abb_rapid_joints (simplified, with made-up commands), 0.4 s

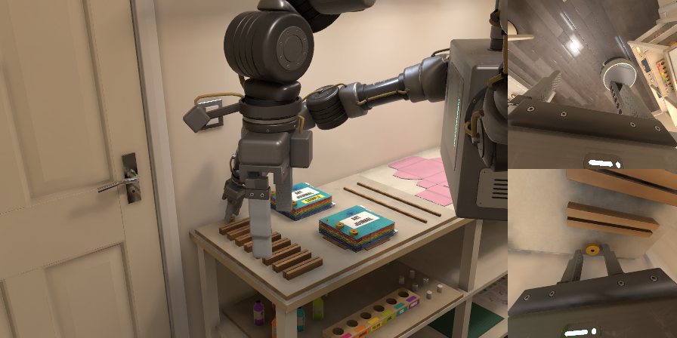R joints 73 18 -104 30 -50 -2 122, 725 -354 819, 31 -9 -95, 27 96 0, 37. L joints -7 134 10 112 -70 39 126, 384 501 1247, 0 0 -100, 0 -100 0, 110. Torso joints 811. Base. Camera 258 1029 1521, 25 -90 -35, -97 -25 -4
T_ROB_R: MoveAbsJ [72.7,17.8,-103.9,29.7,-49.8,-2.2,121.8], v10, fine, tool0;
T_ROB_R: g_MoveTo 36.7;
T_ROB_L: MoveAbsJ [-7.4,133.8,9.8,111.8,-70.3,39.5,125.8], v10, fine, tool0;
T_ROB_L: g_MoveTo 110.0;
Set_torso [810.9];
Set_base [0.0,0.0,0.0];

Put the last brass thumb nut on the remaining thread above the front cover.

T_ROB_R: MoveAbsJ [71.8,16.3,-104.4,26.3,-48.9,-0.7,120.8], v40, fine, tool0;
Set_base [-0.3,0.0,0.0];
